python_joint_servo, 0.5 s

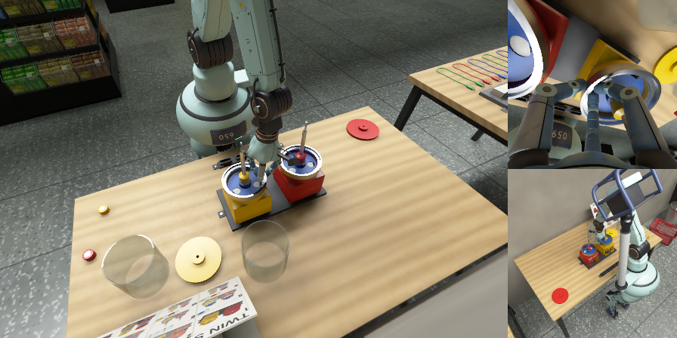R joints -5 21 129 -16 25 110, 357 7 137, -1 -11 -99, 0 -99 11, 9, tips 0 -19 145, 7 6 144, -7 6 144. Torso joints 291. Base. Camera 793 -185 718, -61 24 -76, 39 92 -3
arm.servo_j([-0.091, 0.371, 2.246, -0.287, 0.436, 1.926])
arm.gripper.move(0.009)
arm.move_thumb(0.000, -0.019, 0.145)
arm.move_index(0.007, 0.006, 0.144)
arm.move_middle(-0.007, 0.006, 0.144)
torso.move(0.291)
base.move(0.000, 0.000, 0.000)

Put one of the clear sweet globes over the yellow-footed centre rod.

arm.servo_j([-0.092, 0.372, 2.246, -0.290, 0.437, 1.930])
arm.gripper.move(0.033)
arm.move_thumb(0.000, -0.025, 0.147)
arm.move_index(0.021, 0.012, 0.147)
arm.move_middle(-0.021, 0.012, 0.147)
